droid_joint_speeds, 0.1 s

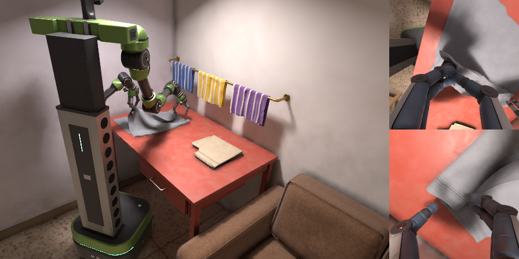R joints -1 21 79 -36 -82 -116, 625 -278 859, 0 -1 -100, -44 90 -1, 61, tips 0 -39 145, 12 39 147, -12 38 147. L joints -43 -4 129 -19 -89 -155, 381 -11 963, 0 0 -100, 97 -22 0, 0, tips 0 4 141, 12 -8 145, -12 -7 145. Torso joints 657. Base. Camera -1175 -958 1747, 84 26 -47, 32 -95 4

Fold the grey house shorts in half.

[-0.11, 0.16, -0.31, -0.22, -0.35, 0.68, 0.52, 0.000, 0.000, 0.000, 0.000, 0.000, 0.000, 0.000, 0.000, 0.000, 0.00, 0.00, 0.00, 0.00, 0.00, 0.00, 1.00, 0.000, 0.000, 0.000, 0.000, 0.000, 0.000, 0.000, 0.000, 0.000, 0.000, 0.000, 0.000, 0.00]
